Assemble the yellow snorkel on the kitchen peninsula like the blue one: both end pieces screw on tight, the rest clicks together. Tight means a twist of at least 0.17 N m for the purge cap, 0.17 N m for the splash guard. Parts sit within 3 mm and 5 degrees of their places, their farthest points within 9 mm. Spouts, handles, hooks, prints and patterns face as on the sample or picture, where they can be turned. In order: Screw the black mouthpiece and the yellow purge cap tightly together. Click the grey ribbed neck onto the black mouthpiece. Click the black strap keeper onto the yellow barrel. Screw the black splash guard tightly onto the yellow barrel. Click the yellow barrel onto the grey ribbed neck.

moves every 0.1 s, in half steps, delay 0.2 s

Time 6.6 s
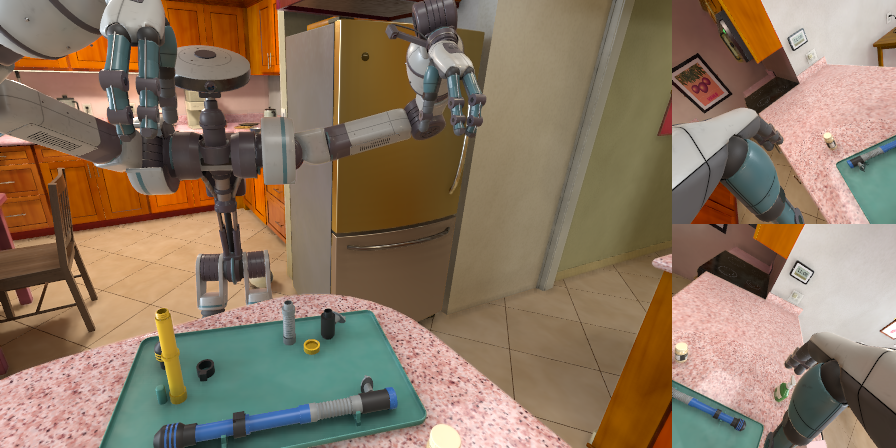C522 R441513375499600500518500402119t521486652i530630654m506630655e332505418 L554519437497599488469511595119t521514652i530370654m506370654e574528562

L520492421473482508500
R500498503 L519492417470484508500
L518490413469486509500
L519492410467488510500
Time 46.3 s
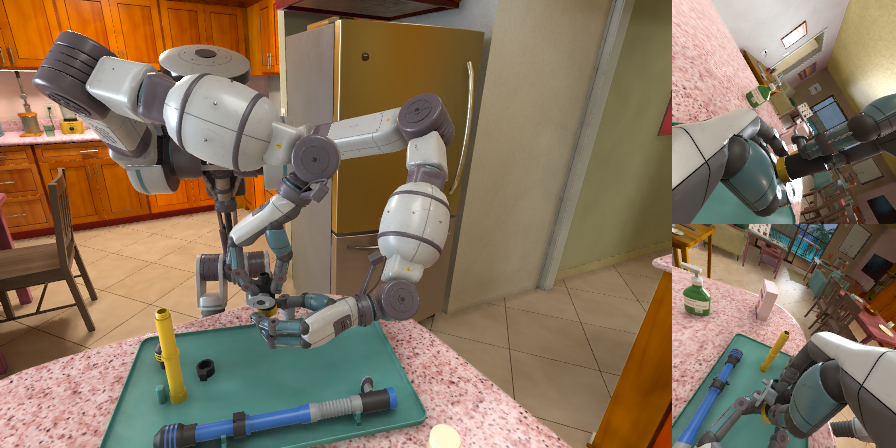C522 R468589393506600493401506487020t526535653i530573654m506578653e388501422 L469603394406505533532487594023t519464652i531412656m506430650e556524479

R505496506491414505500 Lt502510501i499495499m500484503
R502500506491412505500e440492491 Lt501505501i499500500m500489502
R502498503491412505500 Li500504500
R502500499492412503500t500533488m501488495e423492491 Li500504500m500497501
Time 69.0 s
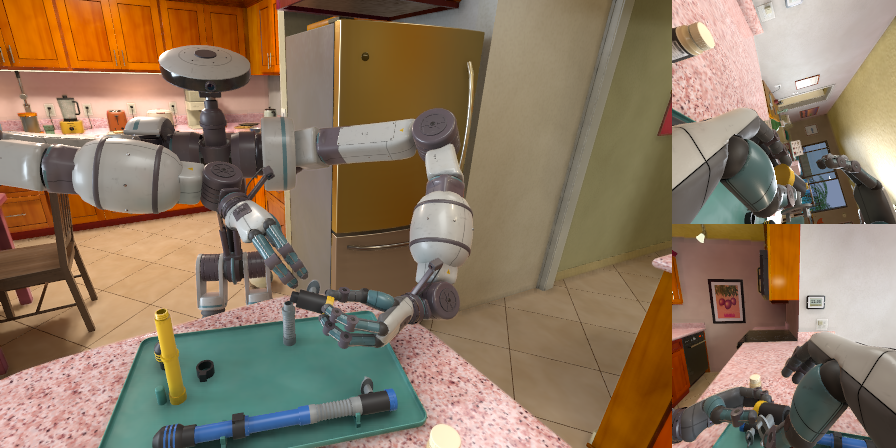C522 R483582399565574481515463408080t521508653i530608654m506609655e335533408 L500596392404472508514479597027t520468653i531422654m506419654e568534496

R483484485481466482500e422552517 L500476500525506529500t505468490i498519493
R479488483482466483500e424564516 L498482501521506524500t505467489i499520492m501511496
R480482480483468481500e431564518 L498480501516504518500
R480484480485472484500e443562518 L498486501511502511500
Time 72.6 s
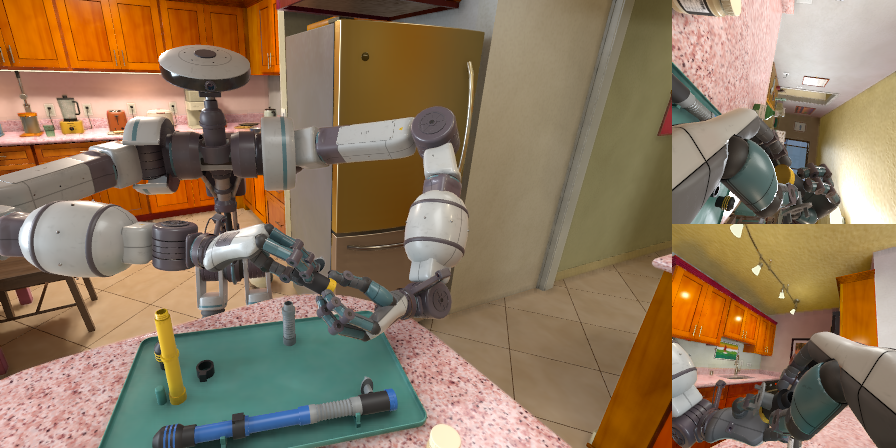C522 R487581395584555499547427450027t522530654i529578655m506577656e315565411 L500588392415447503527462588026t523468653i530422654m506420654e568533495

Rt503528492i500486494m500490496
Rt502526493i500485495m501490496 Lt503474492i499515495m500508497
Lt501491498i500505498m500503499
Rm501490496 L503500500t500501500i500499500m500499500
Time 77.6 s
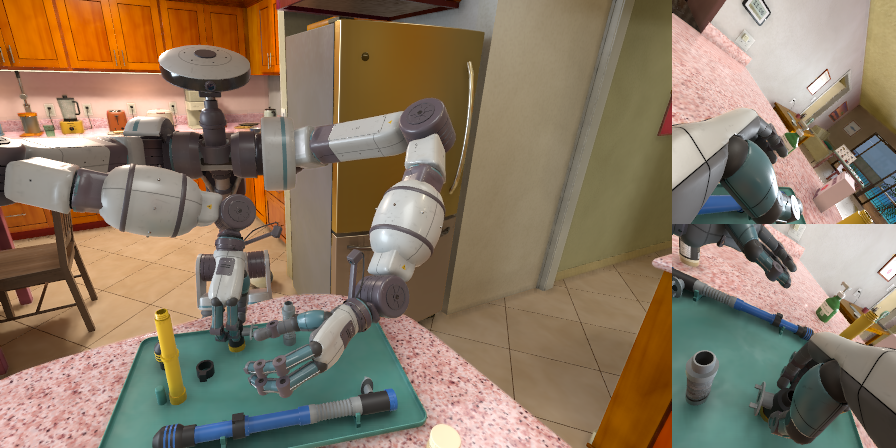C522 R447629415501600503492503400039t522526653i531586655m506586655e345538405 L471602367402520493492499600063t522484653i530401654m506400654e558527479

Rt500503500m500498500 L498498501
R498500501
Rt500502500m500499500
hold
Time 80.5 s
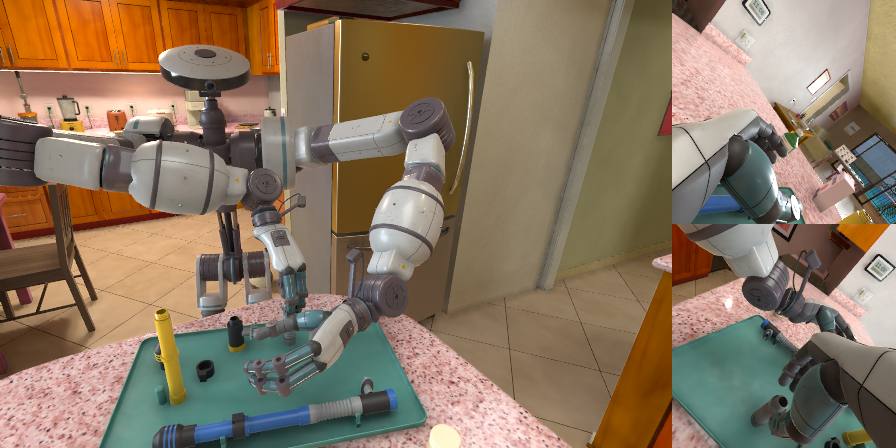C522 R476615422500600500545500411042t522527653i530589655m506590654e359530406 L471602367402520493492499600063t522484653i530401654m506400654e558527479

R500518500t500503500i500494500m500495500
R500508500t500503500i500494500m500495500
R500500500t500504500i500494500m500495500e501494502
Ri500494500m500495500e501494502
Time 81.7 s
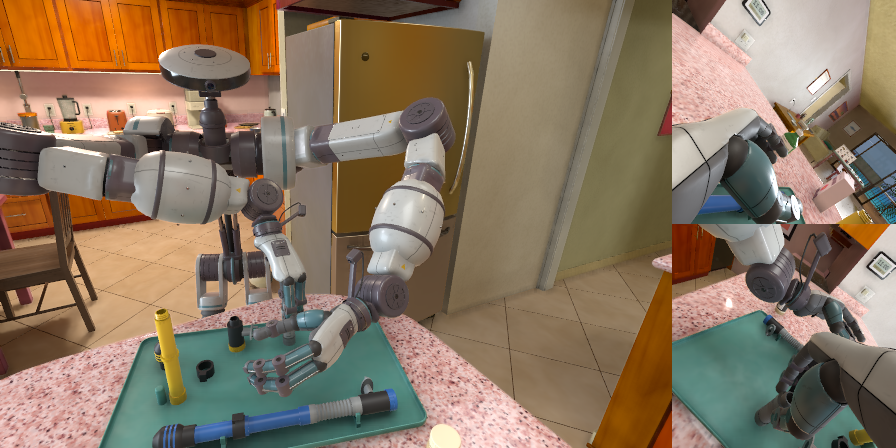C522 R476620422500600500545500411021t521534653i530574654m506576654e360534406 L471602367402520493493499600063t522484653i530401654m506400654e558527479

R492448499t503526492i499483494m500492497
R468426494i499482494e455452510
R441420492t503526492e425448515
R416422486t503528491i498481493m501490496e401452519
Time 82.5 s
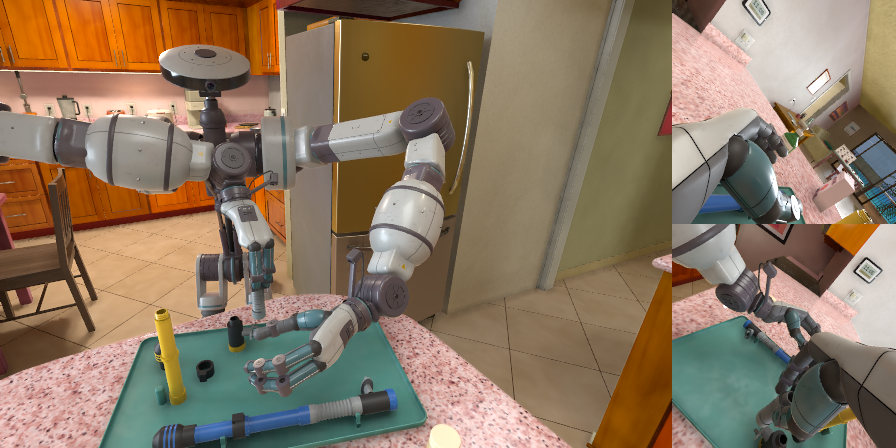C522 R458598419500600499545499411018t521536653i530573654m505576654e340522410 L471602367402520493493499600063t522484653i530401654m506400654e558527479

R467522493e465514504
R490530497
hold
hold
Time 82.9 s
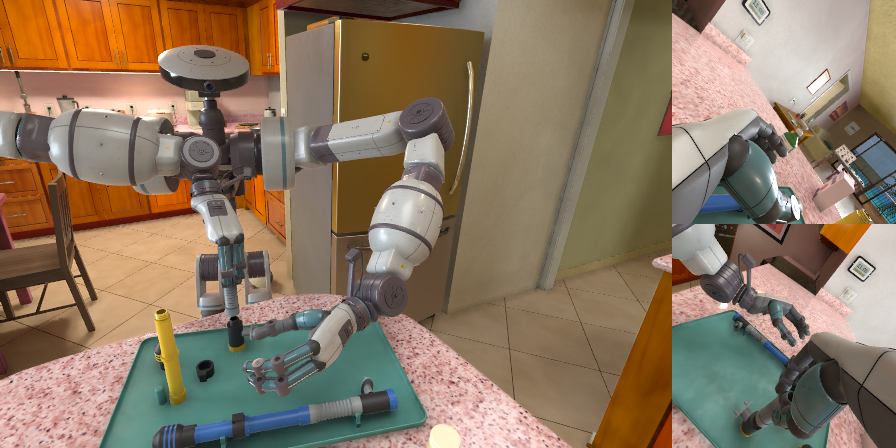C522 R447597417501600499545499411018t521536653i530573654m506576654e324521413 L470602368402520493492499600063t522484653i530401654m506400654e558527480

hold
hold
hold
R500502500
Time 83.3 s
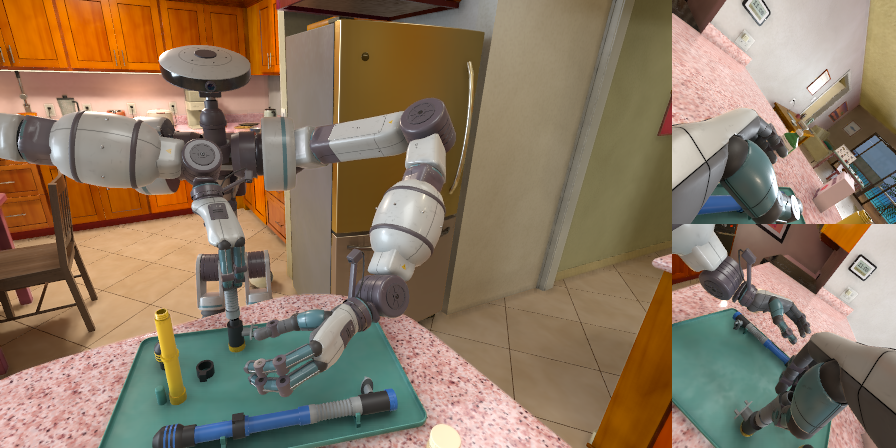C522 R447598416500600499545499411018t521536653i530573654m506576654e324522413 L471602367402520493493499600063t522484653i530401654m506400654e558527480

R503508500
R504510502497500500500
R501510502
R500510500
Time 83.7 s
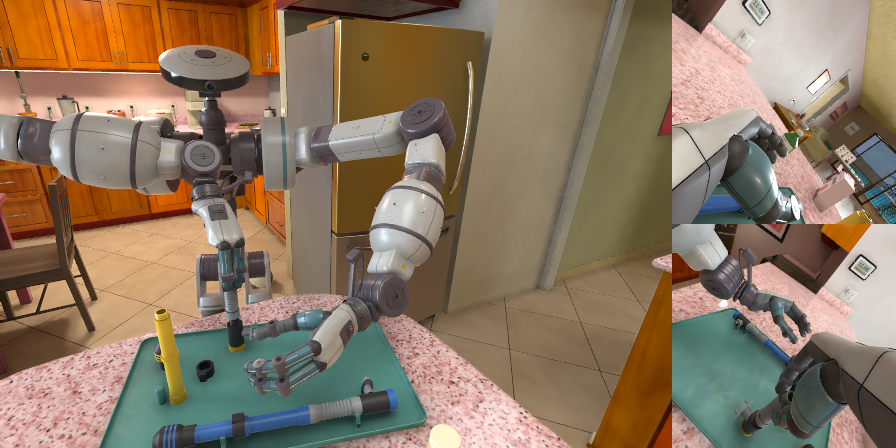C522 R447599416500600499545499411018t521536653i530573654m506576654e324522413 L471602367402520493492499600063t522484653i530401654m506400654e558527480

R500510500
R500510500
R500510500
R500510500
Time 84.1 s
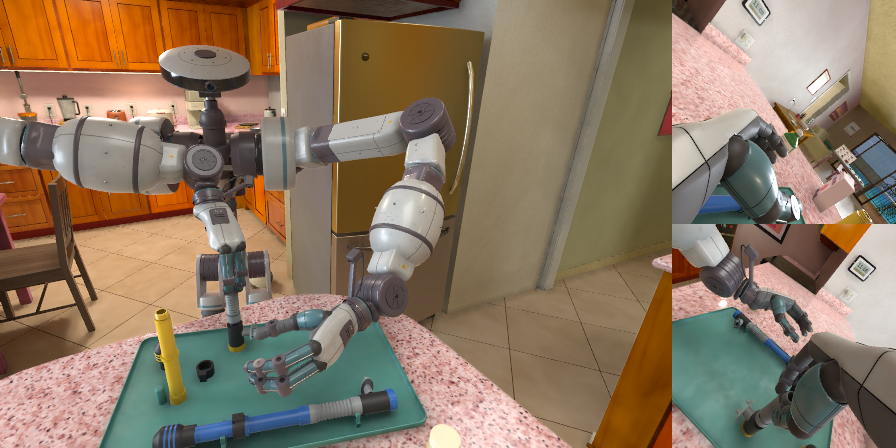C522 R447601417500600498545498411018t521536653i530573654m506576654e324524412 L471602367402520493492499600063t522484653i530401654m506400654e558527480

hold
hold
hold
R500510500
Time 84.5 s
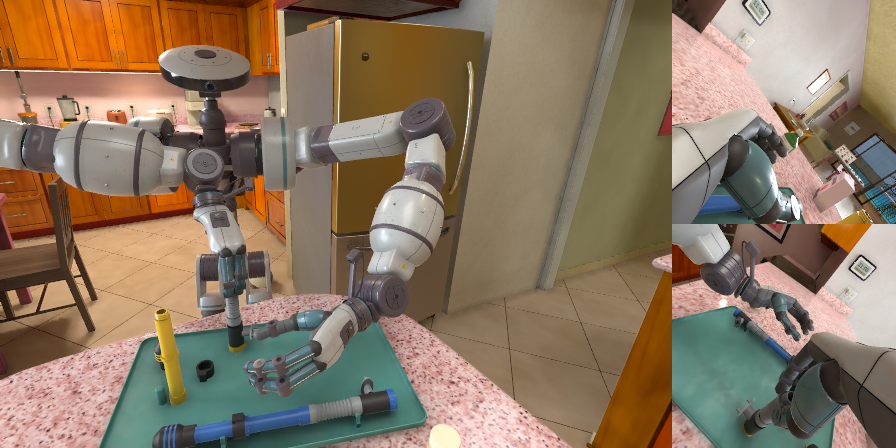C522 R447602416500600498545498411018t521536653i530573654m506576654e325525412 L471602367402520493492499600063t522484653i530401654m506400654e558527480

R500520500
R500526500
R498528501e502512496
R497530500e502512496
R497530500e502512496
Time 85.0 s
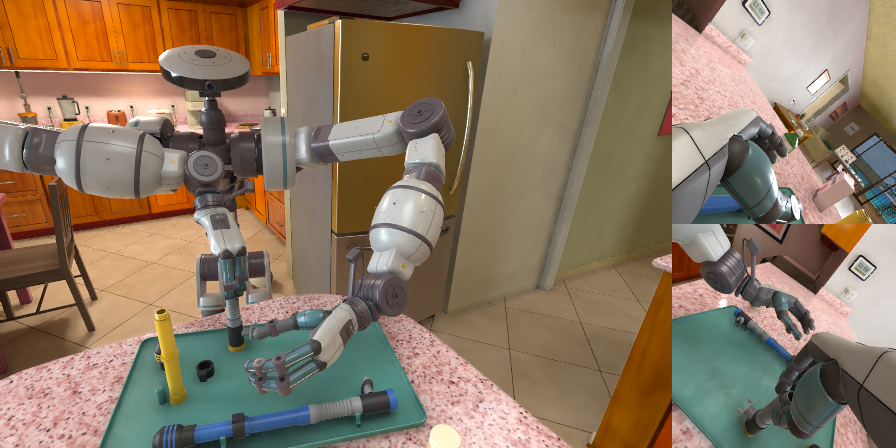C522 R447604417501600497545497411018t521536653i530573654m506576654e325526412 L471602368402520493492500600063t522484653i530401654m506400654e558527480

hold
R499520498
R500496500t498522492i500492497m501483494
R500488503
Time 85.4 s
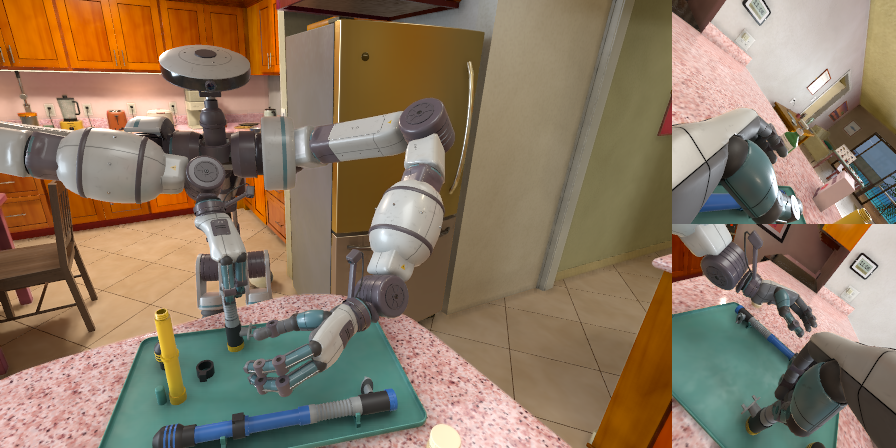C522 R447607417500600498545498411002t526546650i529559649m506578654e325528411 L471603368402520493492499600063t522484653i530401654m506400654e558527479

R500478503
R500474500t499521492i499493498m501484494
R500478500t498515495i499498500m500487495
R502486499t498509497i500501501m500489496
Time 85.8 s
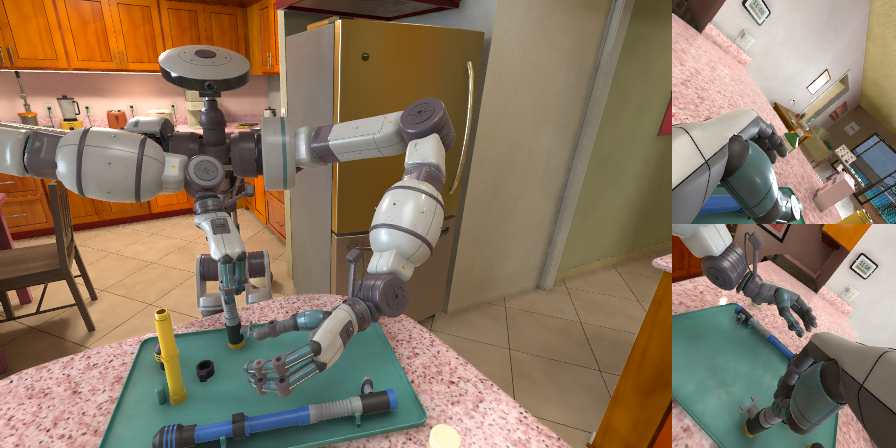C522 R447605417500600498545498411002t525545651i530558650m506578655e325526411 L471602367402520493493499600063t522484653i530401654m506400654e558527480

R502490499t498512496i500499499m501487495
Rt498516495i500497499m501486495
Rt499519493i500493497m501485494
Rt499523491i500492496m501484493
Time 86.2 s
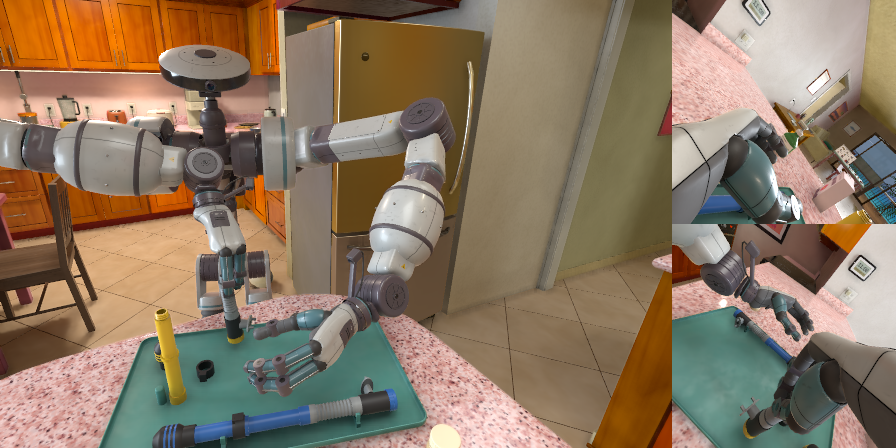C522 R447602417500600498545498411003t525545651i529559651m505578656e325525412 L471602367402520493492499600063t522484653i530401654m506400654e558527480

Rt500525489i500490495m502482492
Rt500526489i499490495
Rt500528489i499488495m502481492
Rt500528488
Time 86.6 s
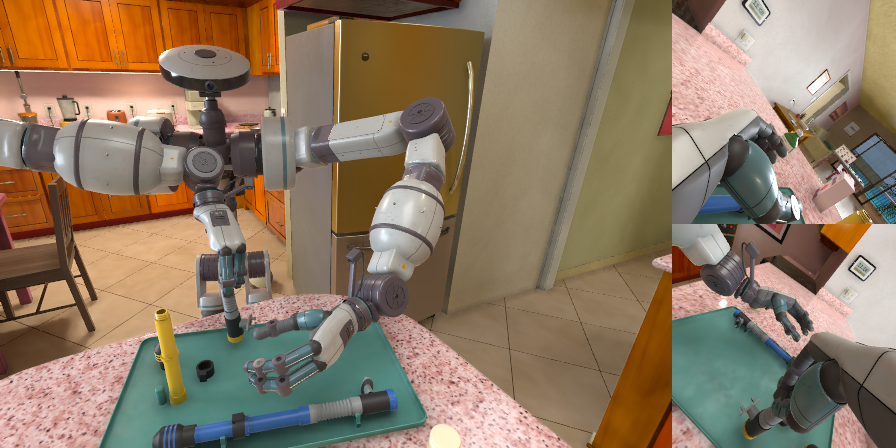C522 R447602417500600498545498411002t525546651i530558650m505577656e325525412 L471602367402520493492499600063t522484653i530401654m506400654e558527480

Rt500529488i498487494m501480492
Rt500530487
R500504503
R501510504497500500500t500531487m501480491
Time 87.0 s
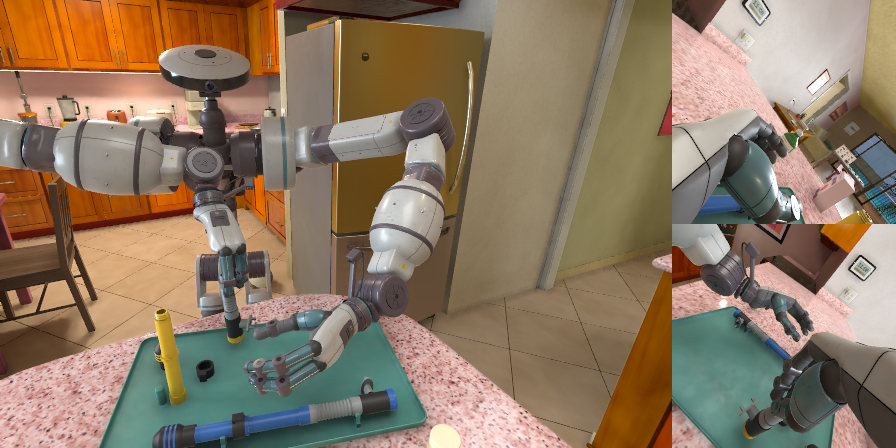C522 R447602417500600498545498411001t526545652i535557651m506576656e325525412 L471602367402520493492499600063t522484653i530401654m506400654e558527480

R503514508494500502500
R503516508494500502500m502480491e520496497
R503512508i495487494
R502504503498500501500
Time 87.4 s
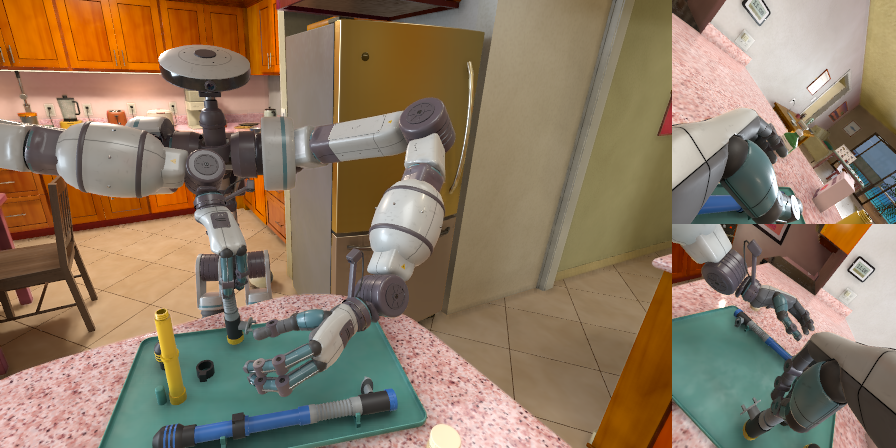C522 R447603417500600496545496411001t526545652i534558651m504575656e326525411 L471602367402520493492499600063t522484653i530401654m506400654e558527480

Rt499531487i496486493
Ri499485493m502479491
R499500498i500485492
R500504500497500500500t501512496i501494497m500503502
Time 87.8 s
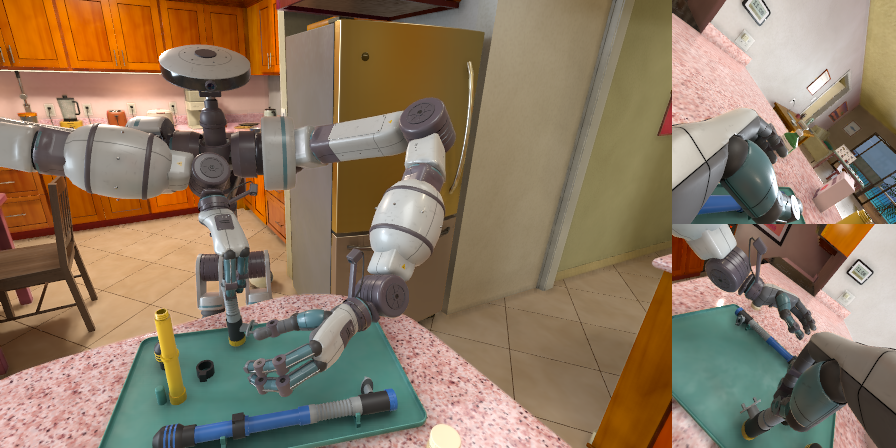C522 R448605418499600494545495411000t526546652i528558652m504575656e328524411 L471602367402520493493499600063t522484653i530401654m506400654e558527480

R501510504496500501500t499495502i500506501m499514507
R502514506t499492502i500510501m500513505
R502514503t498489501i500513501m500516503
R500510500t499488501i500514501m500513501
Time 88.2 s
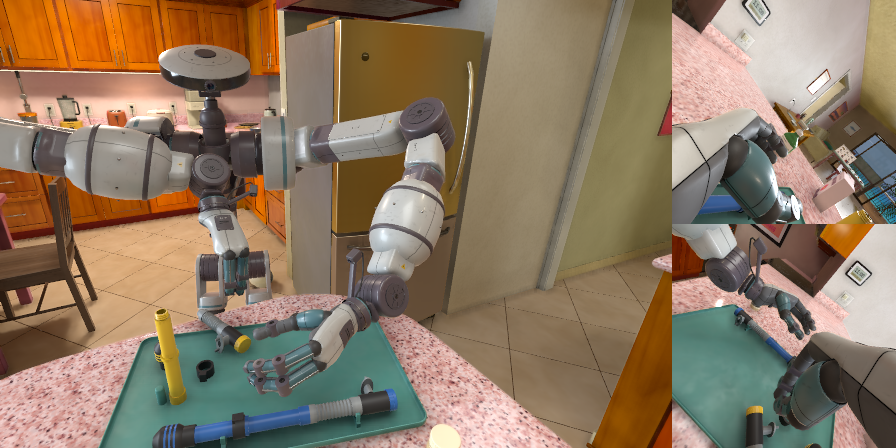C522 R448606418499600493545494411000t523548652i529563653m506562651e329525411 L471602367402520493492499600063t522484653i530401654m506400654e558527480

Rt499487500i500513500m500514500
Rt500490500i500511500m500510500
Rt500494500
Rt500499500
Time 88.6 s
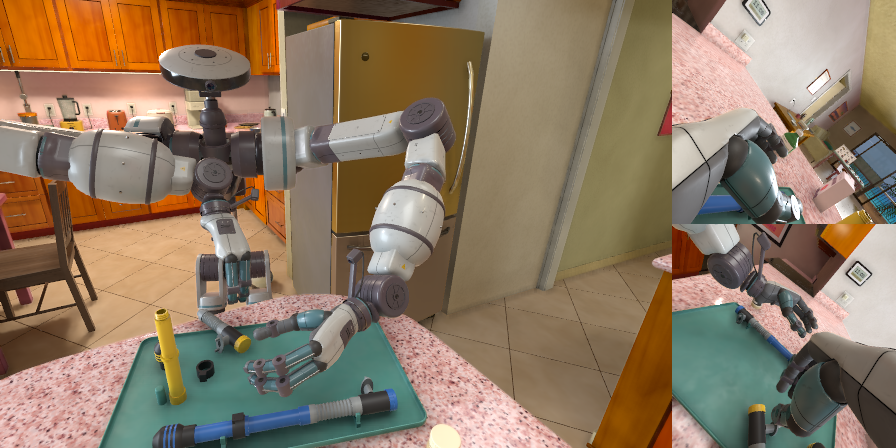C522 R448608419499600492545494411020t522537653i529577655m506578655e330526410 L471602367402520493492499600063t522484653i530401654m506400654e558527480

hold
R497502502498494501500t500499500i500502500m500502500
R487506510500482503500t500495500i500505500m500506500
R478510517501466504500t500491500i500508500m500509500
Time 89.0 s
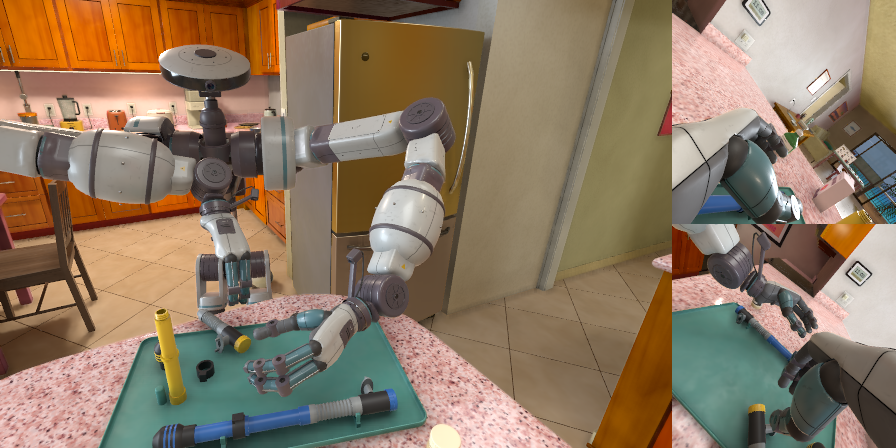C522 R448608419499600492546494411035t522530653i530586654m506586654e330526410 L471602367402520493492499600063t522484653i530401654m506400654e558527480

R469512522502450506500t500492500i500508500e427504521
R464514522500440507500i500505500e420502527
R467512523500436507500e421500528
R470514523499434506500e426502529
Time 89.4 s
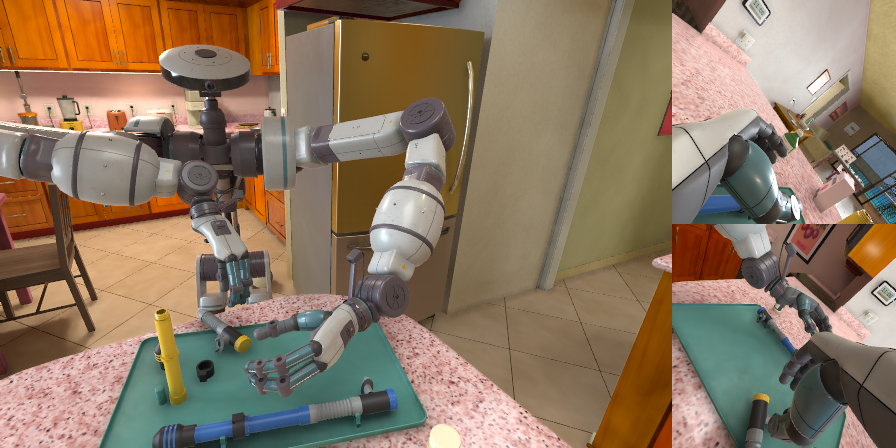C522 R443610422497600492568496427051t521522653i530594654m506594654e321527412 L471602367402520493492499600063t522484653i530401654m506400654e558527480

R473512521499434506500e439494529
R473512521498434507500
R475510520498436507500
R473512521496436505500
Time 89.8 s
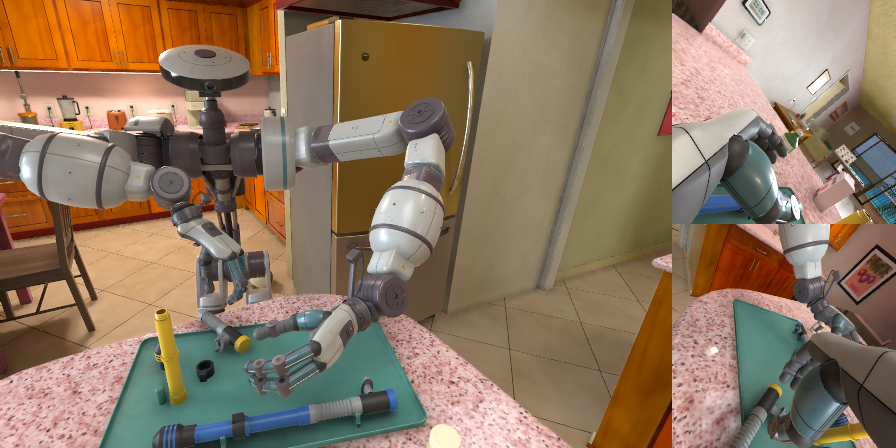C522 R438612426496599489591499459053t521521653i530595654m506595654e307527418 L471602367402520493492499600063t522484653i530401654m506400654e558527480

R473510521496434505500e477476520
R472510519496436505500e482480516
R475510517495436504500e483496511
R476514518495436504500
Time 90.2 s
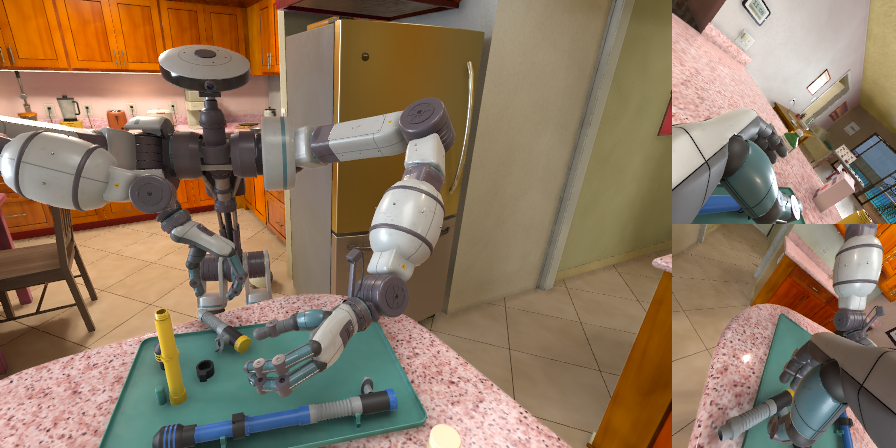C522 R432615431499599483599503510053t521521653i530595654m506595654e300523423 L471602367402520493493499600063t522484653i530401654m506400654e558527480

R477516516494436505500
R480524513495436504500
R483530508494436502500e501552484
R490534503496444501500e509546483
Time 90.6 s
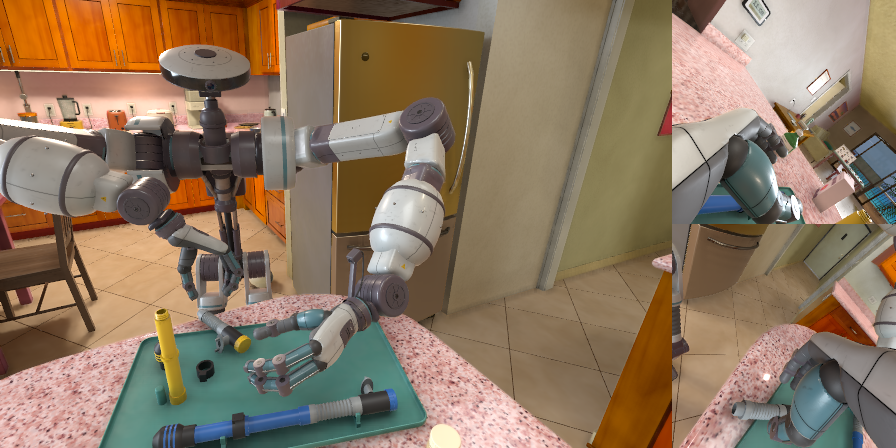C522 R427617434505598479585507552053t521521653i530595654m506595654e297526424 L471602367402520493492499600063t522484653i530401654m506400654e558527480

R496536498496460501500
R500532497498476501500
R500520497
hold
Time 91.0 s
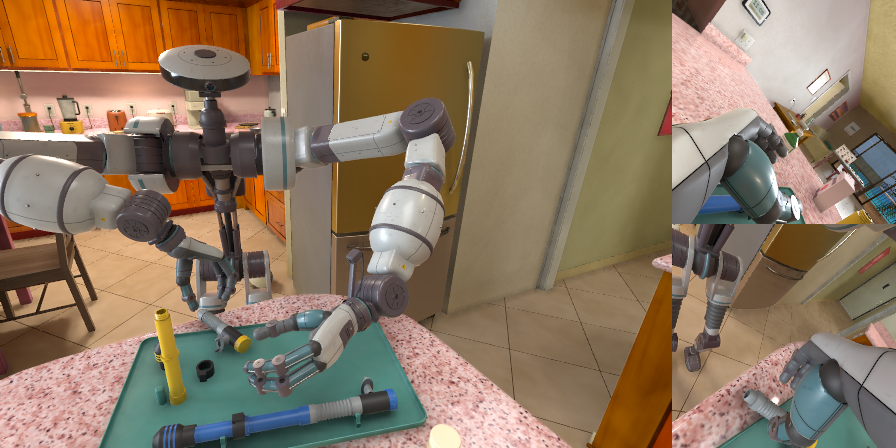C522 R425624434512597478563509577053t521521653i530595654m506595654e297535421 L471602367402520493492499600063t522484653i530401654m506400654e558527480

hold
R498498501500500500500
R500500500
R500500500
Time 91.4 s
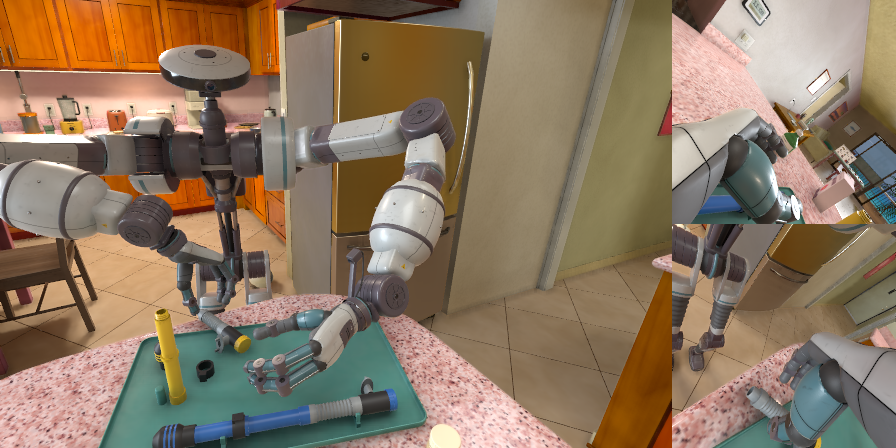C522 R426626434512597479561510579053t521521653i530595654m506595654e299538420 L471602367402520493492499600063t522484653i530401654m506400654e558527480

R502506499498500501500
R505518496
R506532495498500501500
R507538492e515510491
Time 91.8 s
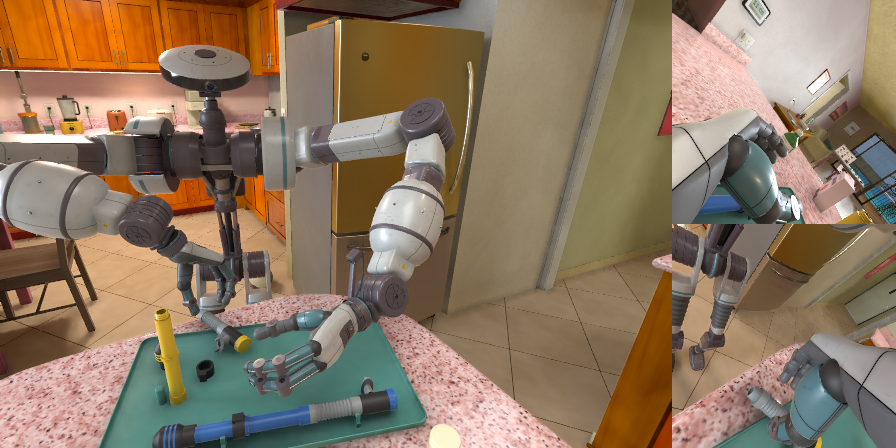C522 R426626434512597478560510579053t521521653i530595654m506595654e299538420 L471602367402520493492499600063t522484653i530401654m506400654e558527480

R505538494
R504536492
R502532493
R502516496
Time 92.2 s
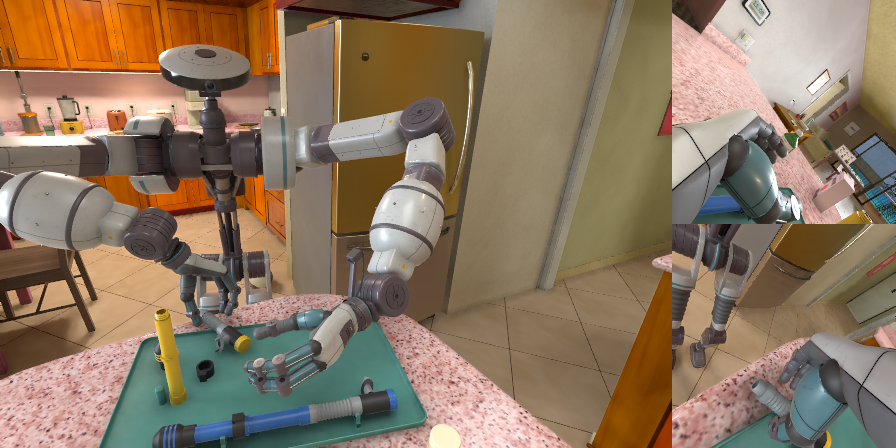C522 R427634433512597478560511579053t521521653i530595654m506595654e302540418 L471602367402520493492499600063t522484653i530401654m506400654e558527480

hold
hold
hold
Rt500504500i500497500m500497500
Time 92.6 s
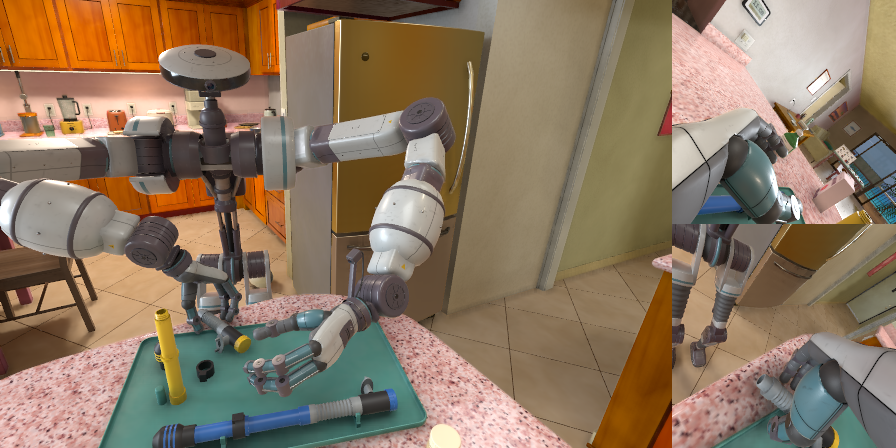C522 R427637432512597478560511579053t521521653i530595654m506595654e303543417 L471602367402520493492499600063t522484653i530401654m506400654e558527480

Rt500506500i500495500m500495500
Rt500506500
Rt500505500i500495500m500495500
Rt500504500i500495500m500495500
Rt500503500i500495500m500495500
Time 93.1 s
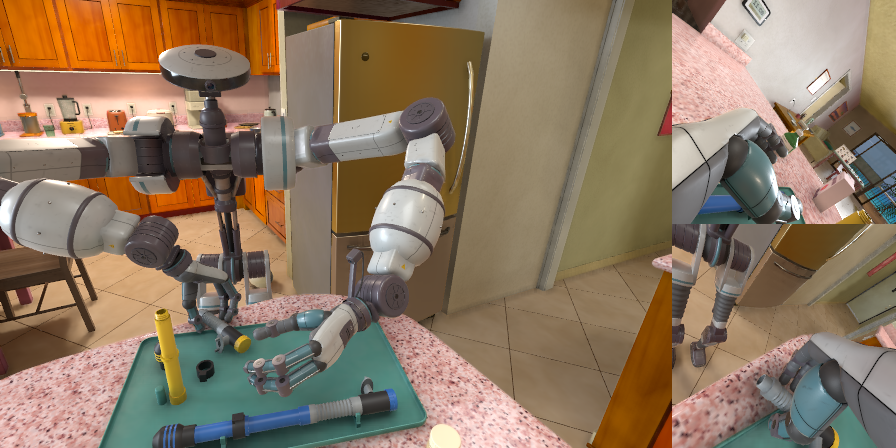C522 R427637432512597478560511579044t522526653i530591654m506591654e303542417 L471602367402520493492499600063t522484653i530401654m506400654e558527480

Rt500504500i500495500m500495500
Rt500504500i500495500m500495500
Rt500504500i500495500m500495500
Rt500504500i500495500m500495500
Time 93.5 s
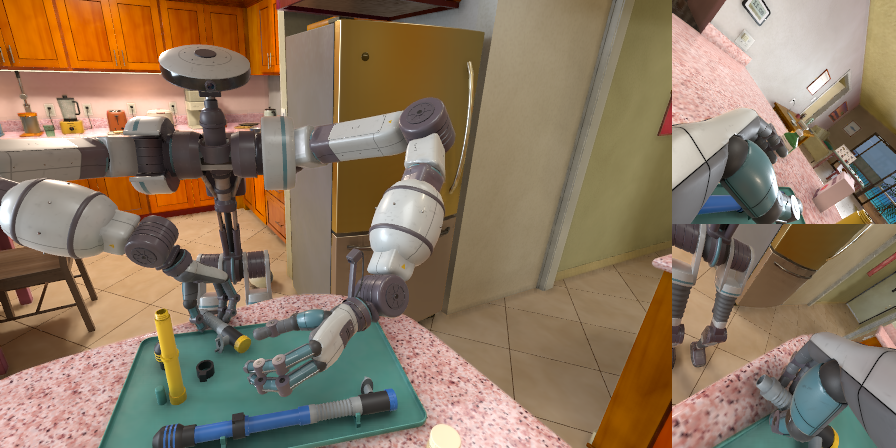C522 R427637432512597478560511579035t522530653i530585654m506585654e303542417 L471602367402520493492499600063t522484653i530401654m506400654e558527480

Rt500504500i500495500m500495500
Rt500504500i500495500m500495500
Rt499499500i500495500m500501500
Rt500510497i500495498m500497498
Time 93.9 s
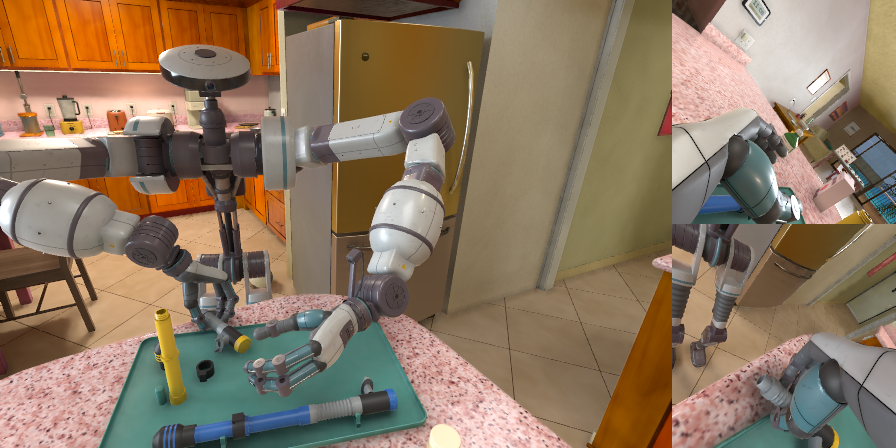C522 R427637432512597478560511579025t522534653i530579655m506580655e303542417 L471602367402520493492499600063t522484653i530401654m506400654e558527480

Rt502524493i500488496m500493497
Rt504536487i500481492m501488495
Ri500480492
Ri499479492m501487495
